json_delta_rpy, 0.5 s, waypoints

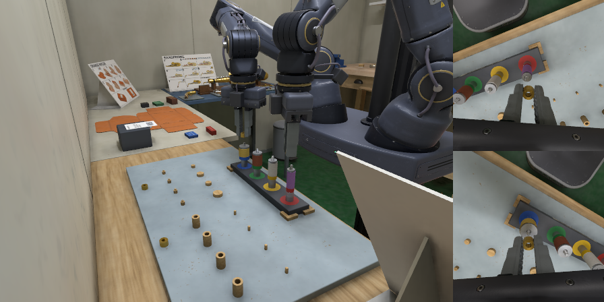R 406 -73 938, 0 0 -100, -56 83 0, 14. L 409 137 959, 1 0 -100, 43 90 0, 14. Base. Camera 756 577 1174, -39 -85 -37, -90 43 -3

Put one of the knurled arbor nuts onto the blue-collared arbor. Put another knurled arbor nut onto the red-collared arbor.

{"right": {"position": {"x": -1.9, "y": -0.7, "z": -10.2}, "rotation": {"roll": 0.1, "pitch": -0.1, "yaw": 22.0}, "grip": 0.00}, "left": {"position": {"x": -7.0, "y": -0.4, "z": -16.4}, "rotation": {"roll": 0.1, "pitch": 0.1, "yaw": 23.6}, "grip": 0.00}, "base": {"forward": 0.1, "left": -0.2, "turn_left": 0.0}}
